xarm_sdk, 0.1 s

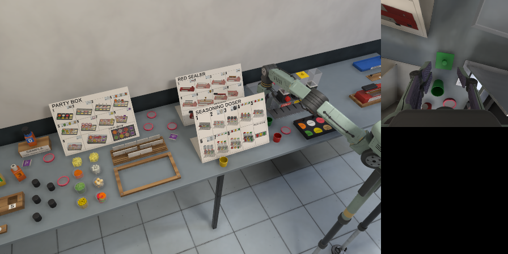R 857 195 869, 0 0 -100, 25 -97 0, 58. Base. Camera -274 1109 2107, 64 -25 -72, -36 -93 0
arm.set_servo_cartesian([857.1, 194.6, 868.6, 180.0, -0.1, 14.4])
arm.set_gripper_position(408)
base.move(0.0, 0.0, 0.0)

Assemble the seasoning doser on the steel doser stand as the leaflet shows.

arm.set_servo_cartesian([857.0, 195.0, 857.6, 180.0, -0.1, 14.4])
arm.set_gripper_position(224)
base.move(0.1, 0.1, 0.0)
